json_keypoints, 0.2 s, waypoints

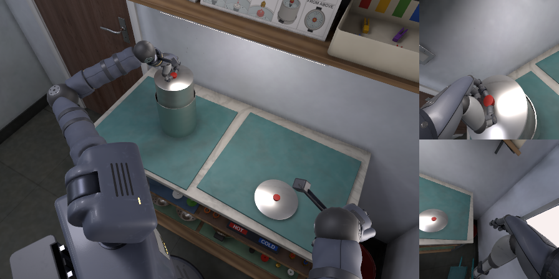R 488 -233 435, 0 0 -100, 100 0 0, 96, tips 15 -12 123, 21 106 124, 4 106 125, -13 107 122, -28 104 102. L 459 573 309, 7 -2 -100, -84 -54 -4, 10, tips 17 -30 107, 17 -64 109, 6 -45 63, -10 -43 56, -22 -42 51. Base. Camera 109 -280 1113, 31 51 -80, 86 -52 1
{"right": {"points": [488.6, -232.6, 554.6, 430.4, -232.8, 434.7, 546.4, -232.8, 434.5], "thumb": [14.9, -12.0, 123.1], "index": [21.1, 105.6, 124.2], "middle": [3.9, 106.3, 125.3], "ring": [-12.5, 106.7, 121.6], "little": [-28.2, 104.4, 102.2]}, "left": {"points": [451.1, 576.0, 428.9, 446.6, 565.3, 308.6, 471.6, 581.2, 309.9], "thumb": [16.6, -29.6, 107.0], "index": [17.4, -63.6, 109.3], "middle": [6.3, -44.7, 62.9], "ring": [-10.4, -42.6, 56.2], "little": [-21.8, -41.7, 51.2]}, "base": [0.0, 0.0, 0.000]}

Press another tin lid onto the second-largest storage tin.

{"right": {"points": [487.7, -233.7, 555.0, 429.7, -233.7, 435.0, 545.7, -233.7, 435.0]}, "left": {"points": [451.0, 575.0, 378.9, 450.6, 567.9, 258.7, 467.5, 578.6, 259.7], "thumb": [19.0, -51.4, 94.0], "index": [23.0, -40.1, 93.1], "middle": [6.3, -44.2, 63.1], "ring": [-10.5, -42.1, 56.1], "little": [-21.1, -40.6, 51.2]}, "base": [-0.2, 0.0, 0.000]}
